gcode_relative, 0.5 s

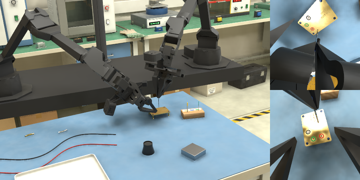R 437 31 38, -1 69 -72, 100 1 -1, 66. L 448 60 84, 23 -37 -90, 85 52 0, 1. Camera 1427 -317 522, -89 27 -37, 30 95 -5

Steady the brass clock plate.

T1 G91 G1 X1.1 Y-0.4 Z-9.6 A1.0 B-0.7 C0.2 S66.0
T2 G91 G1 X-0.7 Y-4.3 Z-4.7 A-0.9 B0.0 C0.2 S0.0
